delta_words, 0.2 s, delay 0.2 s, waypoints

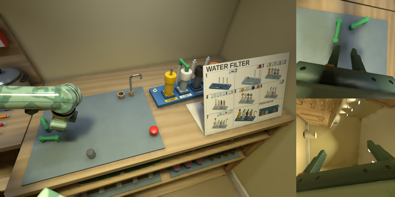R 114 679 -375, -77 -29 -57, 45 -88 -16, 110. L -344 477 328, -49 86 14, -4 -18 98, 29. Base. Camera 1424, 0 71 71, 100 0 0

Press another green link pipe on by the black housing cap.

R right 1 up 1 tipleft 1 L right 1 away 1 tipaway 0 B468528501
